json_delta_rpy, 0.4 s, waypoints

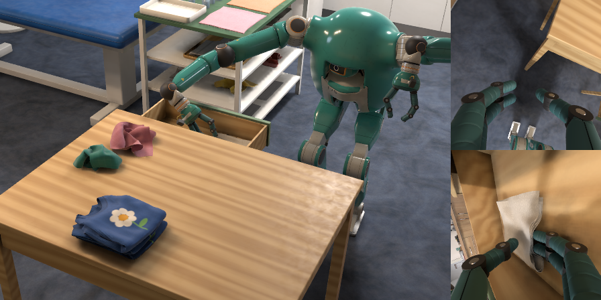R 614 -362 695, 0 78 -63, -1 -63 -78, 22, tips 0 -20 145, 12 19 146, -12 19 147. L 510 292 920, 42 0 -91, 30 -94 14, 30, tips 0 24 145, 12 -23 147, -12 -23 147. Base. Camera 2437 580 1978, -75 -36 -55, -45 89 2

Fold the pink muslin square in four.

{"right": {"position": {"x": 0.0, "y": -28.9, "z": 1.4}, "rotation": {"roll": -5.8, "pitch": -1.5, "yaw": -1.2}, "thumb": {"thumb_x": 0.0, "thumb_y": -1.6, "thumb_z": 0.0}, "index": {"index_x": 0.0, "index_y": 0.6, "index_z": 0.0}, "middle": {"middle_x": 0.0, "middle_y": 0.6, "middle_z": 0.0}}, "left": {"position": {"x": 0.0, "y": -0.1, "z": -0.2}, "grip": 0.24, "thumb": {"thumb_x": 0.0, "thumb_y": 0.7, "thumb_z": 0.0}, "index": {"index_x": 0.0, "index_y": -0.6, "index_z": -0.1}, "middle": {"middle_x": 0.0, "middle_y": -0.1, "middle_z": -0.1}}}
